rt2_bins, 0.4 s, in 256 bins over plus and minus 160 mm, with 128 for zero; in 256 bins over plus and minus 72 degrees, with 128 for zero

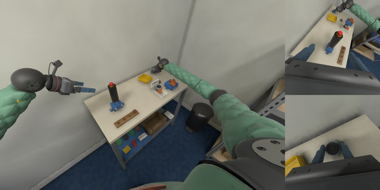R 1029 -456 825, 68 9 -73, 13 -99 0, 48. L 643 113 1061, 36 -70 -62, -82 -55 14, 110. Base. Camera 141 -27 1420, 68 -23 -69, -32 -95 0

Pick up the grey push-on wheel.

0 125 127 152 128 128 130 166 128 128 128 128 128 128 0 128 128 128
